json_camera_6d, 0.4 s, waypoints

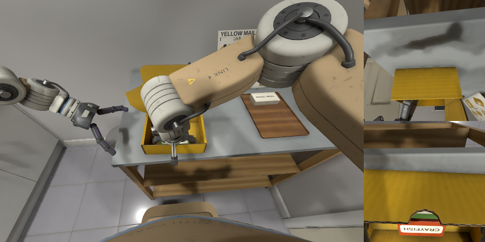R -28 76 527, -2 31 95, -100 2 -3, 126, tips 0 -75 146, 0 74 146. L -217 31 509, 71 43 56, -2 -78 62, 126, tips 0 93 133, 0 -93 134. Base. Head -5 52. Camera 1304, 0 -62 -79
{"right": {"position": [-0.028, 0.076, 0.527], "rotation": [0.029, 0.949, -0.313, -0.999, 0.022, -0.026], "gripper": 0.126, "thumb": [0.000, -0.075, 0.146], "index": [0.000, 0.074, 0.146]}, "left": {"position": [-0.217, 0.031, 0.509], "rotation": [-0.709, 0.450, 0.543, -0.019, -0.782, 0.623], "gripper": 0.126, "thumb": [0.000, 0.093, 0.133], "index": [0.000, -0.093, 0.134]}, "base": [0.000, 0.000, 0.000], "head": [-0.079, 0.901]}

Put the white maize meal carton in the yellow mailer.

{"right": {"position": [-0.018, 0.031, 0.470], "rotation": [0.029, 0.949, -0.313, -0.999, 0.023, -0.025], "gripper": 0.126, "thumb": [0.000, -0.074, 0.146], "index": [0.000, 0.074, 0.146]}, "left": {"position": [-0.217, 0.031, 0.510], "rotation": [-0.710, 0.450, 0.542, -0.019, -0.782, 0.623], "gripper": 0.126, "thumb": [0.000, 0.093, 0.133], "index": [0.000, -0.092, 0.134]}, "base": [0.000, 0.000, 0.000], "head": [-0.078, 0.901]}
